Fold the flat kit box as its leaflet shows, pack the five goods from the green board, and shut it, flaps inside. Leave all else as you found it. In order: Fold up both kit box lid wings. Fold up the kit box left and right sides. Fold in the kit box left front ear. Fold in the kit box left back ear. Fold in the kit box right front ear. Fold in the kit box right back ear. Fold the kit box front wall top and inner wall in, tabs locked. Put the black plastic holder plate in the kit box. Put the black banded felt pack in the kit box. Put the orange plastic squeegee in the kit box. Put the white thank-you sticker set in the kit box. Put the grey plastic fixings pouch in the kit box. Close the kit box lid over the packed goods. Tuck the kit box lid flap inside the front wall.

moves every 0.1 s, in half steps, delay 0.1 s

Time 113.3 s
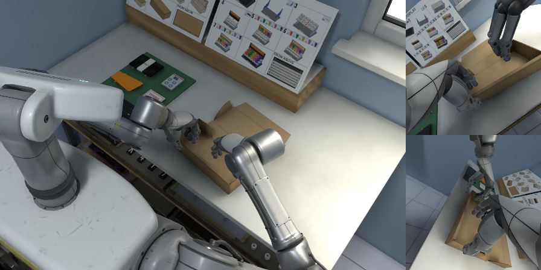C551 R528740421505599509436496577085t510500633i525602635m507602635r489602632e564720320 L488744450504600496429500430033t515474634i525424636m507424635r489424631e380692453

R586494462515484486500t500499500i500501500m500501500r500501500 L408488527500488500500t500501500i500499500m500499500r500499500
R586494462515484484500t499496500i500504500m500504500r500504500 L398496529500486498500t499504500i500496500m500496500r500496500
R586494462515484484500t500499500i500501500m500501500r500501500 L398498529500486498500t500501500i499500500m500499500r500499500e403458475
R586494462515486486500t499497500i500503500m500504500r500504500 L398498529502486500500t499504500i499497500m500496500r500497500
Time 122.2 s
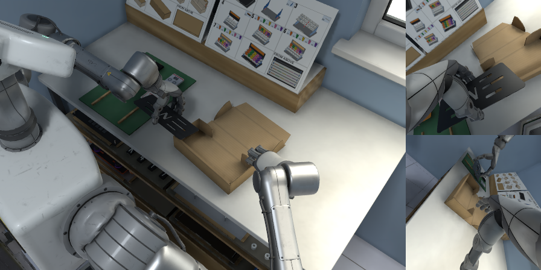C551 R551737409524594524439495579104t507474626i525629624m507629625r488629621e545708294 L480739468487597478432476431082t510499634i525402636m507401636r489401631e389682495

L589496442492504509500t500487501
L589496442493504507500t500487501
L591496443491504507500t500487501
L589502444491504507500t500487500
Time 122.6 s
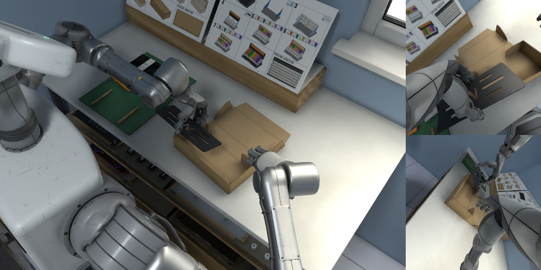C551 R551737409524594524439495579104t507474626i525629624m507629625r488629621e545708294 L499739456480594473432467435082t510499634i525402636m507401636r489401631e413685491

L587512444491506507500t500487500
L566514457493504505500t500487500
L532508477t500487501
Lt500487501
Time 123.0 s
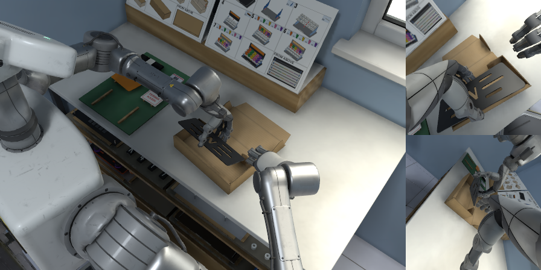C551 R552738409524594524439495579104t507474626i525629624m507629625r488629621e545708294 L515741445474591468432459439082t511499633i525402636m507401636r489401631e429687485

Lt500487501
Lt500487501
Lt500487500
Lt500487500
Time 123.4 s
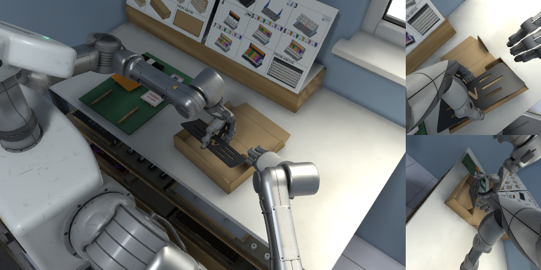C551 R551737409524594524439495579104t507474626i525629624m507629625r488629621e545708294 L515742445475591468432460439082t510499634i525402636m507401636r489401631e428688485

Lt500487500
L498498502t500487501
L497498504t500487501
Lt500487501e502492502
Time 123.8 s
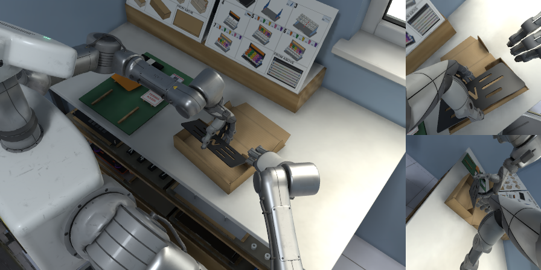C551 R551737409524594524439495579104t507474626i525629624m507629625r488629621e545708294 L515742446475591468432460439082t510499634i525402636m507401636r489401631e428688485

Lt500487501
Lt499487500
Lt499487500
L498504502t499487500m499505499
L501534506497498504500t499487501
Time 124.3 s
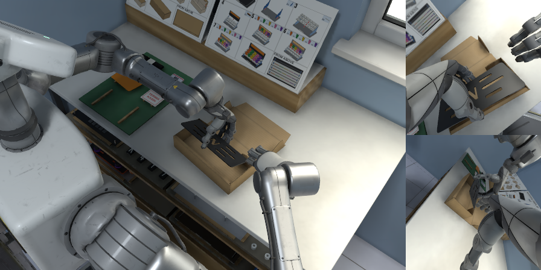C551 R552737409524594524439495579104t507474626i525629624m507629625r488629621e545708294 L515742446475591468432460439082t510499633i525402636m507401636r489401631e428687485

L505566509495494505500t499487501r501503500
L503572507502494498500t499487501m500504500
L500558502512498488500t499486500
L494538497520500479500t499486500
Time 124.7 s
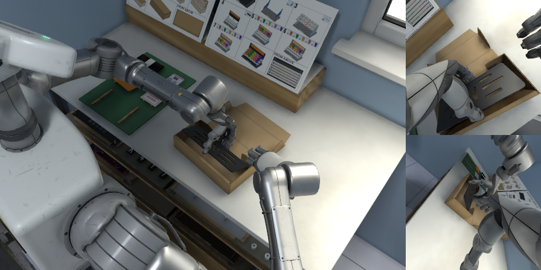C551 R552738409524594524439495579104t507474626i525629624m507629625r488629621e545708294 L516754447475591467434459437082t510499634i525402636m506401635r489401631e427694482

L493522495522500477500t499490501i500504500m500503500r500502500
L493508495515500482500t500497500i500502500m500501500r500501500
L496502497t500501500i500499500m500499500r500499500
hold
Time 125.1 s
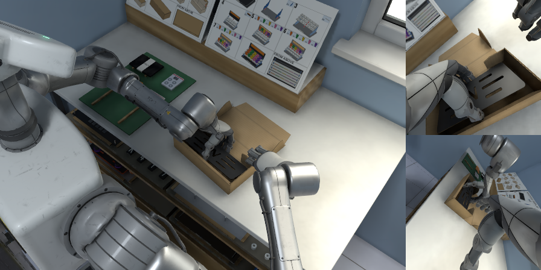C551 R551737409524594524439495579104t507474626i525629624m507629625r488629621e545708294 L516758447488597479429476433083t510500633i525401635m506401635r489401631e423698481

Lt500501500i500499500m500499500r500499500
Li500499500m500499500r500498500
Lt500502500i500496500m500496500r500495500
Lt500501500
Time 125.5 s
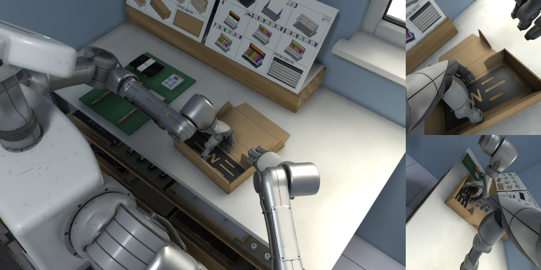C551 R552737409524594524439495579104t507474626i525629624m507629625r488629621e545708294 L516758447488597478429476433086t510501633i525400635m506399635r489399631e423698481

hold
hold
L498494500
L501474504503500496500e507484509
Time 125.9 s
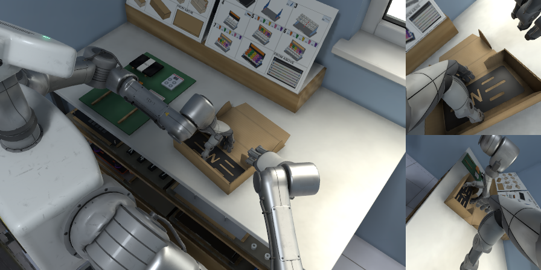C551 R552737409524594524439495579104t507474626i525629624m507629625r488629621e545708294 L516758447488597478429476433089t510502633i525397635m506396635r489395631e423698481

L503448509507500493500
L497432516512500488500r499500500
L484430524515500484500
L456446545512500488500
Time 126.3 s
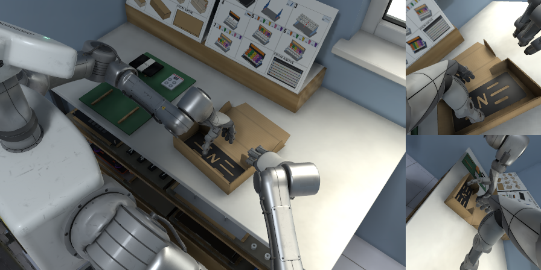C551 R552737409524594524439495579104t507474626i525629624m507629625r488629621e545708294 L516746450495599486428487432090t510502633i525397635m506396635r489395631e421693485

L432466563e420468539
L423482580e408464539
L428488587500498500500i500499500m500499500r500499500e407464533
L433494592502496498500e410468525
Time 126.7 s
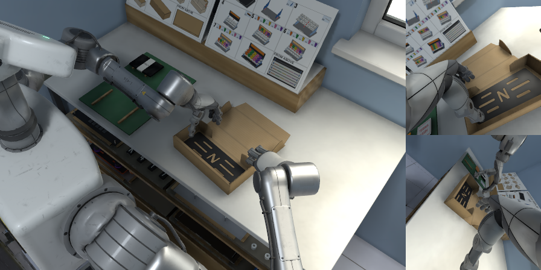C551 R551737409524594524439495579104t507474626i525629624m507629625r488629621e545708294 L502741466498599488428490431090t510502633i525396635m506396635r488395631e403687492

L439498595502496498500e415466520
L443500596502496498500e420466515
L443500596502496498500t500501500i500499500e425468509
L443498596505496497500m500499500e430468506
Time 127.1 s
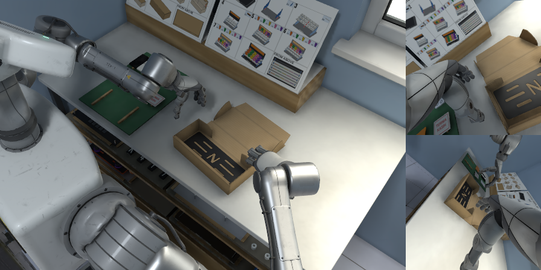C551 R551737409524594524439495579104t507474626i525629624m507629625r488629621e545708294 L490741486500599490430492429091t510502633i525395635m506395635r488395631e386680495

L443498596505496497500e432464505
L443498596505494497500
L443500598503494496500t500501500r500499500
L443500596503496496500i500499500
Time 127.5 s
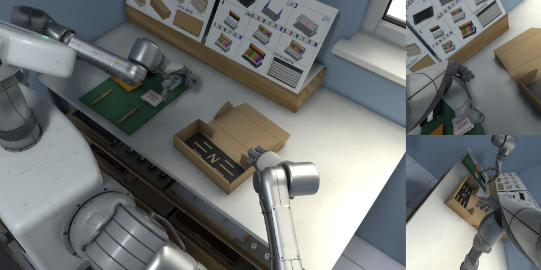C551 R551737409524594524439495579104t507474626i525629624m507629625r488629621e545708294 L479742506502600492432496427093t510503633i525394635m506394635r488394631e372673496

L443498596505496497500
L443498596505496497500
L443498596505496497500m500499500r500499500e468472497
L443500594502496498500t500501500e476472498
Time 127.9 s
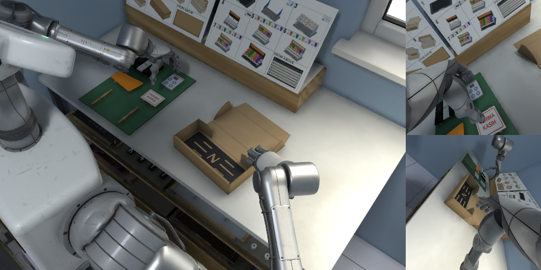C551 R551737409524594524439495579104t507474626i525629624m507629625r488629621e545708294 L468742526504600494434499425094t510504633i525393635m506394635r488394631e363667495

L445498594504494499500m500499500r500499500e484476499
L445500594505494497500m500499500
L443498596505496497500i500499500r500499500
L443498596505496497500m500499500
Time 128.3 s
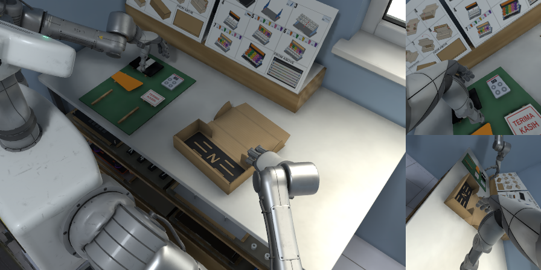C551 R551737409524594524439495579104t507474626i525629624m507629625r488629621e545708294 L456742546506600496436501423096t510505633i525393635m506393635r488393631e360662494

L446496588505496497500
L466496555
L488496520
hold
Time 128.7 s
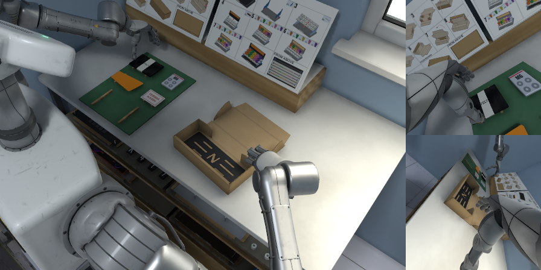C551 R551737409524594524439495579104t507474626i525629624m507629625r488629621e545708294 L449742559508600498437503422096t510505633i525392635m506393635r488392631e359661495

hold
hold
hold
L501498494
hold
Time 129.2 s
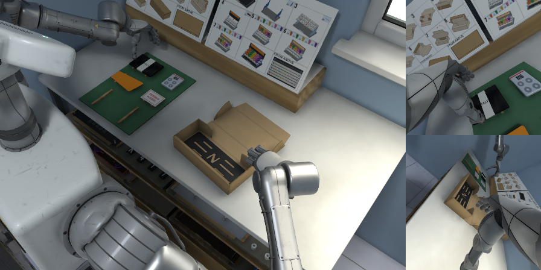C551 R551737409524594524439495579104t507474626i525629624m507629625r488629621e545708294 L449742559508600498437504422096t510505633i525392635m506393635r488392631e359661494

L501498494
hold
hold
hold
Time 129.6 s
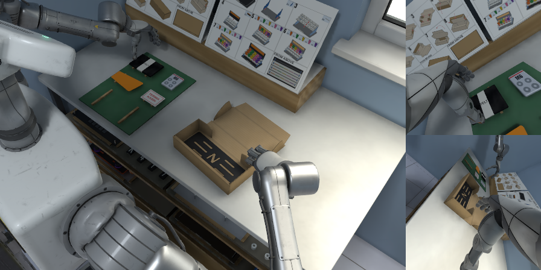C551 R551737409524594524439495579104t507474626i525629624m507629625r488629621e545708294 L450742558508600498437504422096t510505633i525392635m506393635r488392631e359661494

L499528496500498500500
L497560495
L495576495500496500500
L496568497
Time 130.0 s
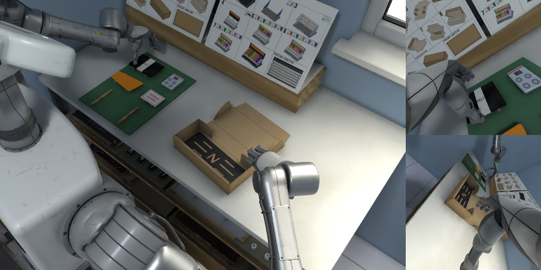C551 R551737409524594524439495579104t507474626i525629624m507629625r488629621e545708294 L449752558508600498439503421096t510505633i525392635m506393635r488392631e361668494

L496554497
L499538496e516526499
L498518498
hold
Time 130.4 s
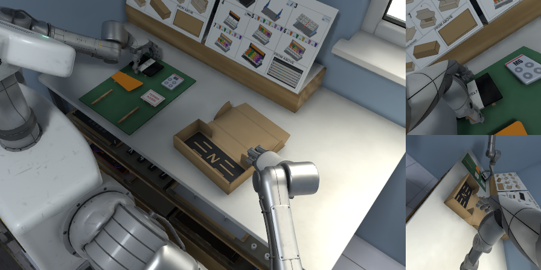C551 R551737409524594524439495579104t507474626i525629624m507629625r488629621e545708294 L449761558508600498439503421096t510505633i525392635m506393635r488392631e363674493

hold
L501498496t501496501i500502500m500502500r500502500
Lt501493501i500505500m500505500r500506500
Lt502490500i500508500m500509500r500509500
Lt502488500i500510500m500510500r500510500
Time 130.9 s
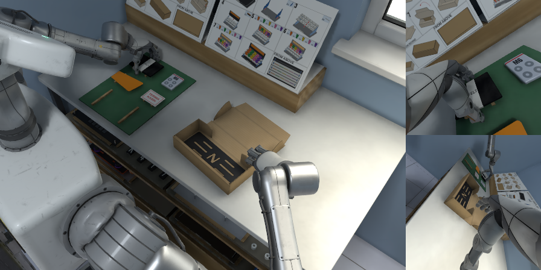C551 R551737409524594524439495579104t507474626i525629624m507629625r488629621e545708294 L449761558508600498439503421086t510501634i525398635m506398635r488398631e363674493

Lt502488500i500510500m500511500r500510500
Lt501493501i500510500m500510500r500510500
Lt500495501i499500500m500499500r500501500
Lt501489501i499500500m500498500r500501500
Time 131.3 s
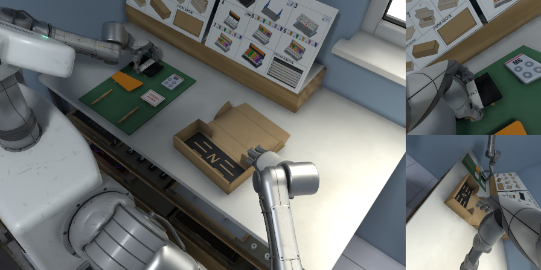C551 R551737409524594524439495579104t507474626i525629624m507629625r488629621e545708294 L449761558508600498439503421075t511498634i525406635m506406635r488406631e363674493

Lt501484500i500502500m500499500
Lt501484500i500504500m500502500
L500498500t500486500i500505501m500503500
L500488500t500487499i500506500m500504499
L500476498t500488500i500507500
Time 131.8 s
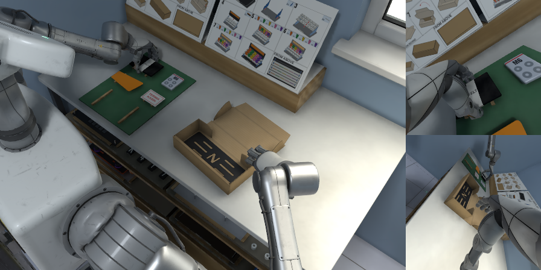C551 R551737409524594524439495579104t507474626i525629624m507629625r488629621e545708294 L449761558507600498439503421072t512492634i525405636m506404635r488404631e363673493

L498460498t500489500r500503500
L498454498t499490500m500503500
L498466498t499490499
Lt499489499i499507500m500505500r500503500
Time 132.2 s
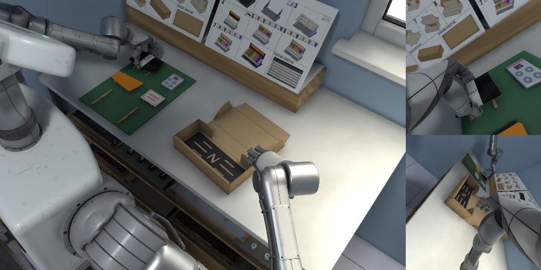C551 R551737409524594524439495579104t507474626i525629624m507629625r488629621e545708294 L449754558508600499439504421068t512491634i525407636m506406635r488406631e361669494

Lt499489499
Lt499489500i500508500m500505500
Lt499489500r500503500
Lt498489500
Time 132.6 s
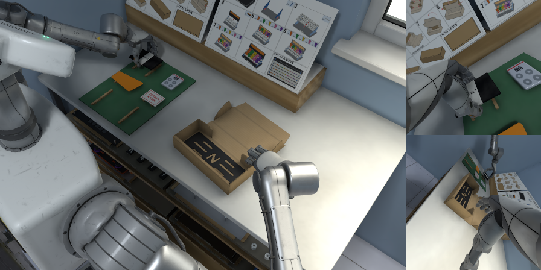C551 R551737409524594524439495579104t507474626i525629624m507629625r488629621e545708294 L449753558508600498439503421065t512489634i525409636m506408635r488408631e361669494

Lt498489499
L498496498t498489499i499505500r501503500
Lt498489499
L500496498t498490499
Lt497490499
Lt497491499i500505500
L507480483t497489499i500508500m500505500
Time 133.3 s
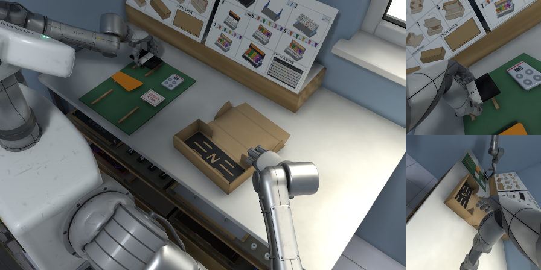C551 R551737409524594524439495579104t507474626i525629624m507629625r488629621e545708294 L449753558508600498439503421063t512488634i525409636m506409635r489409631e361668494

L524452457500502500500t497489499
L540436434500504502500t497488499
L549444417t497488498i500506499m500503499r500502500
L554464408498504502500t497488498
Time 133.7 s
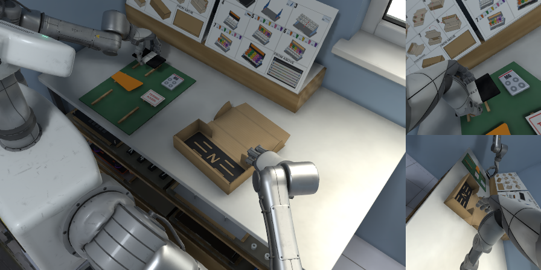C551 R551737409524594524439495579104t507474626i525629624m507629625r488629621e545708294 L456743547507600499438503422061t512488634i525411636m507410636r489410631e359664494

L557484404498504502500t496489498r500502500e517508505
L559494403498504502500t496489499e527516507
L557498402498504502500t496489499
L557496402498506500500t496489499r500502500
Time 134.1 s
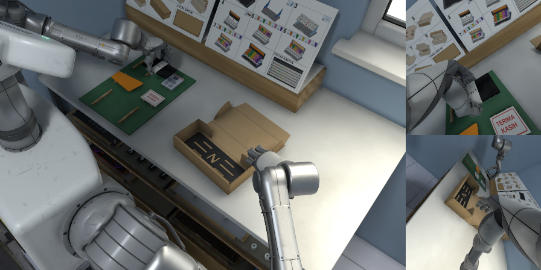C551 R551737409524594524439495579104t507474626i525629624m507629625r488629621e545708294 L467741527506600497436502423060t512487634i525411635m507410635r489410631e363667494

L557498402498506500500t496489499
L557498402498504502500t495489499
L559498405498504502500t495489499e556532506
L559498405498504502500t495489499e562530505
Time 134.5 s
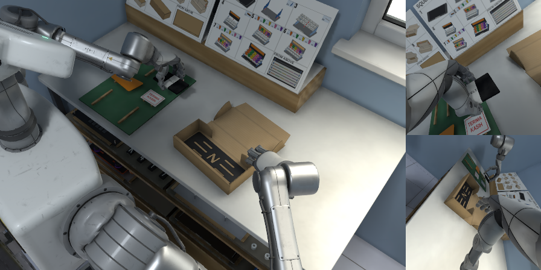C551 R551737409524594524439495579104t507474626i525629624m507629625r488629621e545708294 L479741508505600496434501425060t512487634i525411635m507410635r489410631e371675495

L557500404498504502500t495489499r500502500
L557498402498504502500t495490499
L557498402498506502500t495490499
L557498404t494489499e579536491
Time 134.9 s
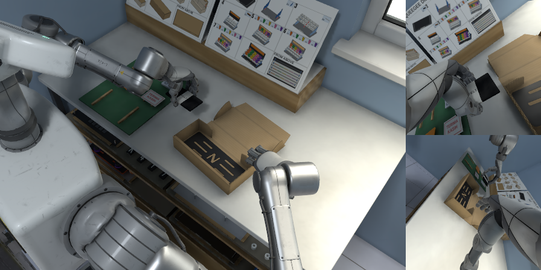C551 R551737409524594524439495579104t507474626i525629624m507629625r488629621e545708294 L491741488504600495431499427060t512487634i525411635m507410635r489410631e385683494

L557498404498504500500t494489499e583532488
L555498404498504500500t494489499e584532484
L555498404498506502500t494489499e589534477
L557498404t494489498e592532473
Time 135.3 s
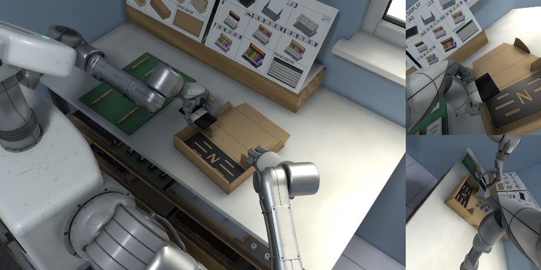C551 R551737409524594524439495579104t507474626i525629624m507629625r488629621e545708294 L503741468503600493429498429060t512487634i525411635m507410635r489410631e402690491

L557498404500504502500t495489498e593528467
L552512410500504500500t494489498e583530464
L544534422498504500500t494490499
L530558446t494490499
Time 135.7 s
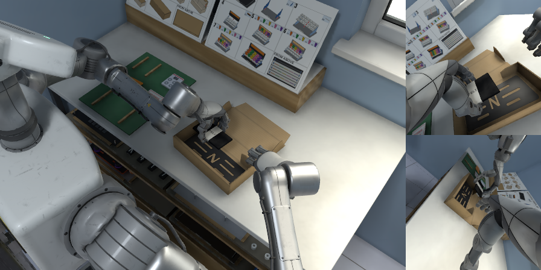C551 R552738409524594524439495579104t507474626i525629624m507629625r488629621e545708294 L514744450502600493428497431060t513487633i525411635m507410635r489410631e419696484

L512572476t494490499
L501570496t495488499i500507500m500504500r500502500e495530481
L496558501t495488499
L496536501t497494499i500503500m500502500r500501500
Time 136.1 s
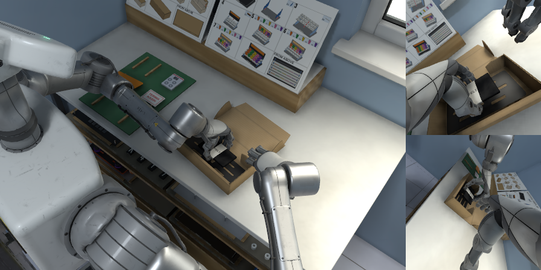C551 R551737409524594524439495579104t507474626i525629624m507629625r488629621e545708294 L516758447502600492427496431060t512487634i526412635m507411635r489411631e420703479

L496516501t500500499i500499500m500499500r500499500
L498502500t500501500
Li500499500m500498500r500499500
Li500499500r500499500
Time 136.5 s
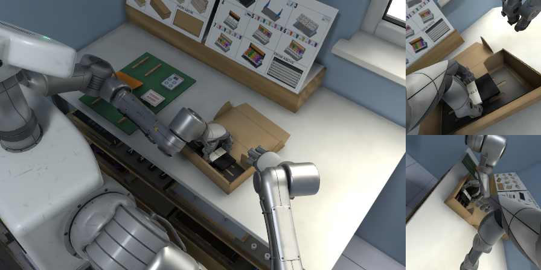C551 R552737409524594524439495579104t507474626i525629624m507629625r488629621e545708294 L516760447502600492427496431064t512490634i526410635m507409635r489409631e419704478

Lt500499500i500498500m500498500r500498500
Lt500502500i500496500m500496500r500496500
Lt500503500i500496500
Li500498500
Lm500501500
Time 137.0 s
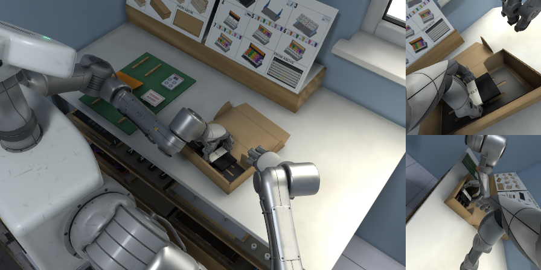C551 R552737409524594524439495579104t507474626i525629624m507629625r488629621e545708294 L516760447502600492427496431071t512492634i526405635m507405635r489405631e419704478

Lt500503500i499498500m500498500r500498500
L498498502t499506500i499494500m500494500r500494500
Lt499507500i499493500m500493500r500493500
hold
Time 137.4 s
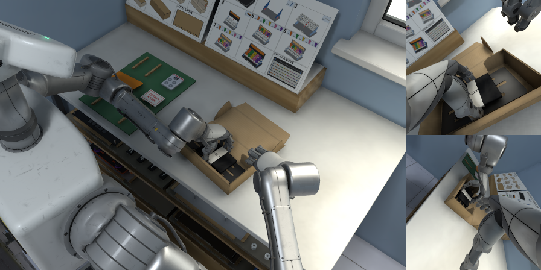C551 R551737409524594524439495579104t507474626i525629624m507629625r488629621e545708294 L516760447502600492427496431080t511497634i525401636m507401635r489401632e419704478

Lt500502500
hold
L500482500
L500452502
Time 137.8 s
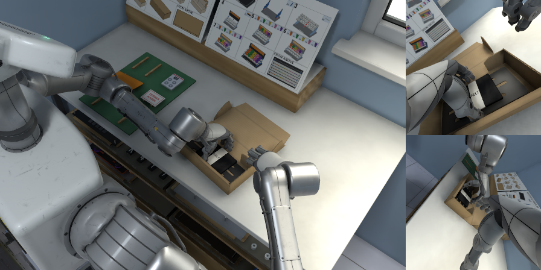C551 R551737409524594524439495579104t507474626i525629624m507629625r488629621e545708294 L516759447502600492427496431086t510500634i525398635m507398635r489398631e419704479

L494428509e506464523
L482420521e494454534
L463430540
L438452562
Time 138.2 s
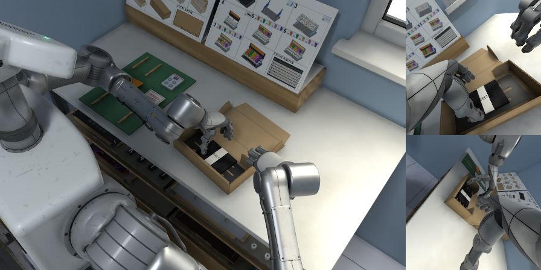C551 R552737409524594524439495579104t507474626i525629624m507629625r488629621e545708294 L513745452503600492427497431086t510500634i525398635m507398635r489398631e417696485

L424474576
L419486581502498500500e400462536
L417494581e400460529
L419496581502496498500e399462521
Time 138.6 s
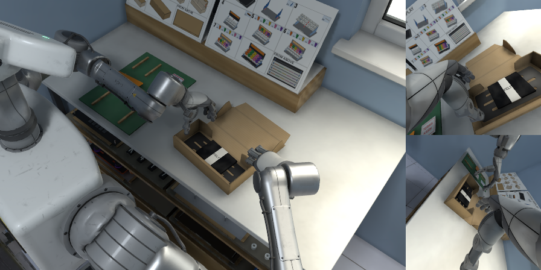C551 R551737409524594524439495579104t507474626i525629624m507629625r488629621e545708294 L497741468503600493428497431086t510500634i525398635m507398635r489398631e397688492

L417500581500496498500e400462513
L419500581502496498500e401458509
L419500579502496498500t500499500i500501500m500501500r500501500e406454504
L417500579502494498500
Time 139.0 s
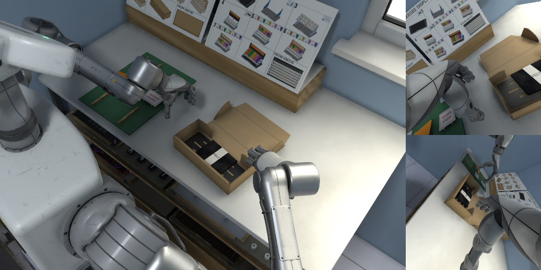C551 R551737409524594524439495579104t507474626i525629624m507629625r488629621e545708294 L481741485504600495430499429086t510500634i525398635m507398635r489398631e375680494

L417500581
L419500581502496500500
L419500579502496498500
L419498579502494498500
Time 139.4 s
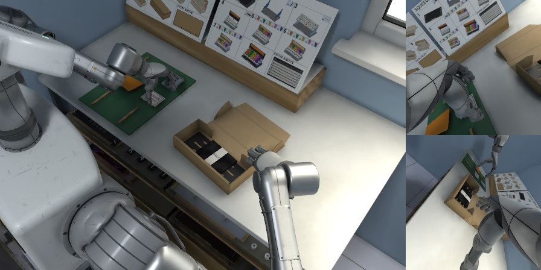C551 R551737409524594524439495579104t507474626i525629624m507629625r488629621e545708294 L465741502505600496432500427084t510499634i525399635m507399635r489399631e358670492

L417498579e442444486
L419498579502496498500e448446485
L419500579502496498500e456452484
L419500579502494498500e460460483
